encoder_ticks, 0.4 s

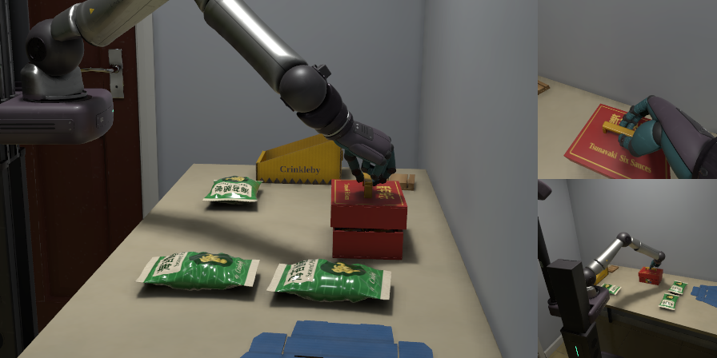R joints 27 65 -18 61 76 56 -62, 679 -253 128, 6 48 -87, 99 -11 1, 9, tips 15 33 124, 23 57 126, 6 57 125, -10 42 56, -22 42 51. Torso joints 726. Base. Camera 472 -1602 458, 2 97 -24, 100 -2 0
2352,2786,1841,2737,2913,2682,1338,9,15,33,124,23,57,126,6,57,125,-10,42,56,-22,42,51,726,0,0,2048

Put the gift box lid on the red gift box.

2351,2806,1839,2733,2929,2676,1321,0,16,47,120,22,51,123,6,51,122,-11,42,56,-21,41,51,726,0,0,2048
